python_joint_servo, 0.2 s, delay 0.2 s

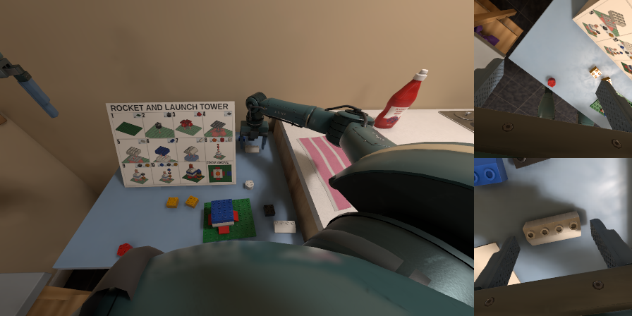R joints 65 50 -71 71 -105 85 51, 534 -372 830, 0 1 -100, -53 -85 0, 84. L joints 113 28 -94 61 -75 106 -145, 559 208 1140, 0 1 -100, 0 -100 -1, 110. Torso joints 380. Base. Head -30 46. Camera 99 -40 1309, 60 -35 -72, -50 -87 0
right.servo_j([1.135, 0.871, -1.232, 1.246, -1.825, 1.481, 0.894])
right.gripper.move(0.084)
left.servo_j([1.969, 0.484, -1.642, 1.070, -1.318, 1.843, -2.533])
left.gripper.move(0.110)
torso.move(0.380)
base.move(0.000, 0.000, 0.000)
head.move(-0.524, 0.799)

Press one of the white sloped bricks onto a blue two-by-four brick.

right.servo_j([1.119, 0.864, -1.236, 1.233, -1.831, 1.460, 0.889])
right.gripper.move(0.076)
